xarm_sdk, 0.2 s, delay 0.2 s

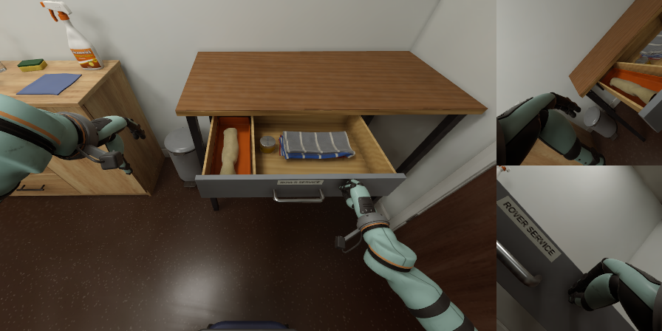R 517 -275 57, 74 0 -67, 67 1 74, 0, tips 12 34 104, 18 40 105, 4 41 104. L 489 237 241, 18 0 -98, -98 0 -18, 72, tips 13 3 105, 18 -82 105, 3 -81 105. Base. Head 0 36. Camera 211 0 531, 64 0 -77, 0 -100 0
right.set_servo_cartesian([517.1, -275.2, 56.8, 132.0, 0.3, 90.3])
right.set_gripper_position(0)
right.move_thumb(11.6, 34.3, 104.2)
right.move_index(18.3, 40.5, 104.9)
right.move_middle(3.6, 40.5, 104.2)
left.set_servo_cartesian([489.4, 236.6, 241.0, -169.8, 0.1, -89.8])
left.set_gripper_position(762)
left.move_thumb(12.7, 3.2, 104.5)
left.move_index(17.8, -81.9, 105.2)
left.move_middle(3.0, -81.4, 105.2)
base.move(0.0, 0.0, 0.0)
head.move(0.0, 35.6)

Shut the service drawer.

right.set_servo_cartesian([543.4, -275.0, 56.1, 132.1, 0.3, 90.4])
right.move_thumb(12.4, 38.8, 103.2)
right.move_index(18.2, 39.7, 104.9)
right.move_middle(3.6, 42.1, 104.5)
left.set_servo_cartesian([489.7, 236.6, 240.9, -169.9, 0.1, -89.8])
left.set_gripper_position(766)
left.move_index(17.7, -82.5, 105.1)
left.move_middle(3.0, -81.6, 105.3)
base.move(-0.2, -0.1, 0.0)
